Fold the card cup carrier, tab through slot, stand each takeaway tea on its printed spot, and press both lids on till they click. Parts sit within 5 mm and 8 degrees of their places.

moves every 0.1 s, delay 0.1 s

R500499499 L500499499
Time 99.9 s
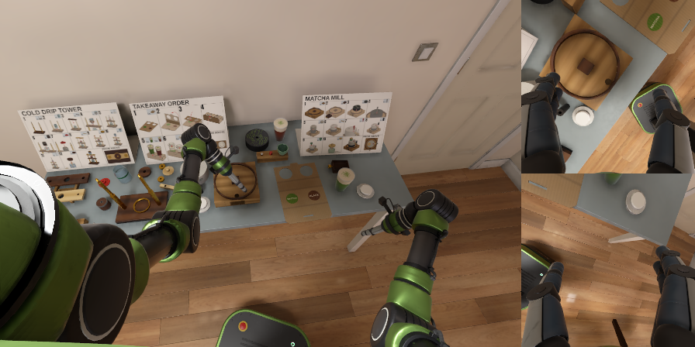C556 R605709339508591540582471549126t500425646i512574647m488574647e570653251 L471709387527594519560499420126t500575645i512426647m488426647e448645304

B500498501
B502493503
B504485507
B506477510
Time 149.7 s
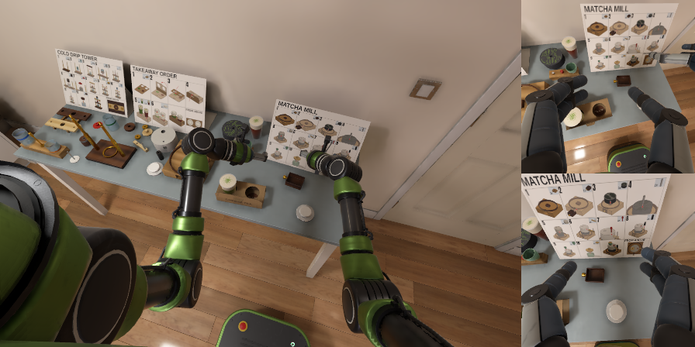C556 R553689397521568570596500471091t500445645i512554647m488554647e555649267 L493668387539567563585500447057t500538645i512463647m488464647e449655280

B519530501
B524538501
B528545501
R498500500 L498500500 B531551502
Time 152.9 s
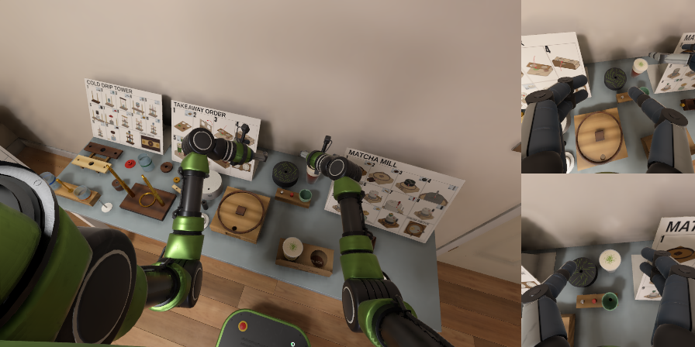C556 R554690397522568570596500471091t500445645i512554647m488554647e556649266 L493669387539567563585500447057t500538645i512463647m488464647e451655278

R500533498e500529501 L500533498e500529500
R500531498e500528501 L500530498e500529501
R500528498e500528501 L500528499e500528501
R500527499e500527502 L500527499e500528502
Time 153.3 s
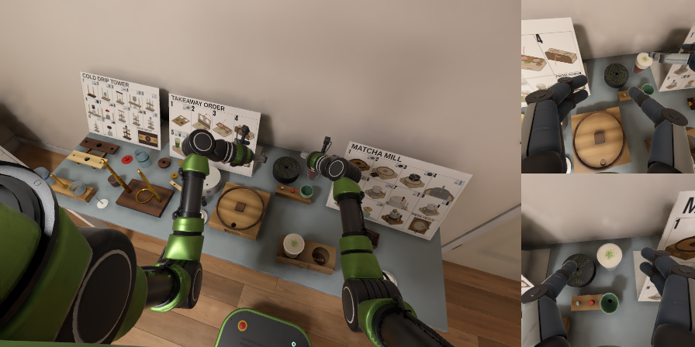C556 R554691397521568570596500471091t500445645i512554647m488554647e556650266 L493670387539567563585500447057t500538645i512463647m488464647e451656277

R500527499e500527502 L500528499e500528502
R501527499e500527502 L501527499e500528502
R501527499e500528502 L501527499e500528501
R501526499e500528502 L501526498e500528502
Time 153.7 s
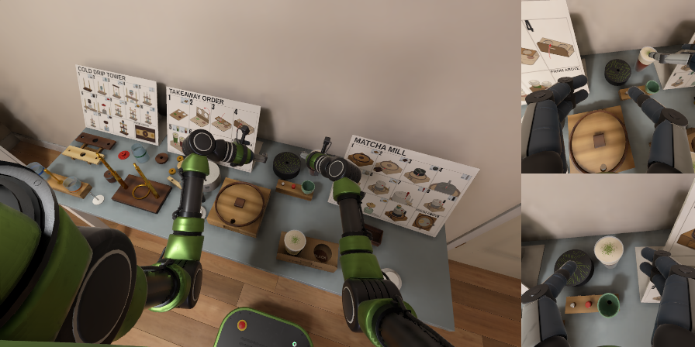C556 R554691397521568570596500471091t500445645i512554647m488554647e556650266 L493670387539567563585500447057t500538645i512463647m488464647e451656278

R500522499e500528501 L500522499e500528503
R500516499e500523501 L500516499e500523503
L500508499
hold
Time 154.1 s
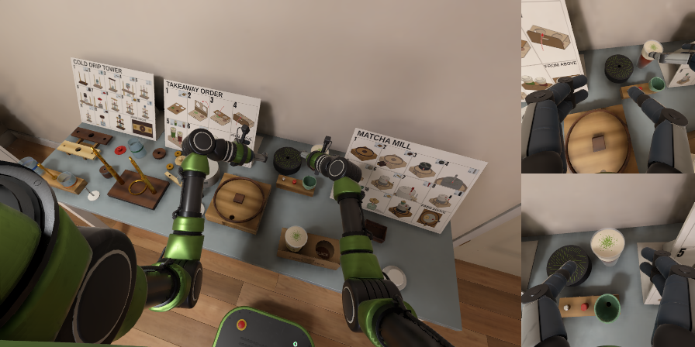C556 R554689397521568570596500471091t500445645i512554647m488554647e556649266 L493668387539567563585500447057t500538645i512463647m488464647e451656278

hold
hold
R503509509
R506519519
